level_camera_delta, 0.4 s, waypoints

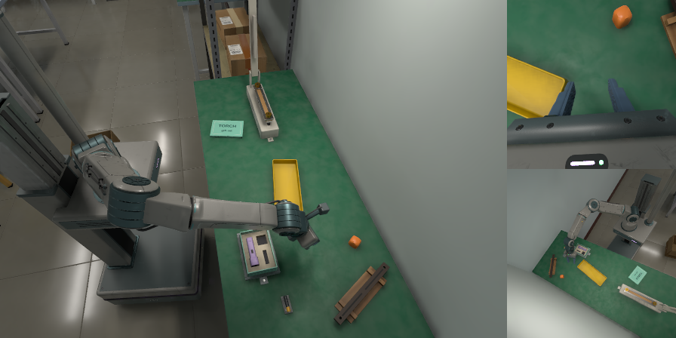R 179 806 362, 44 87 22, 44 0 -90, 50. Base. Camera 888, 0 79 61, 100 0 0

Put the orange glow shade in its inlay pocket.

R559501506503550485500 B500500500
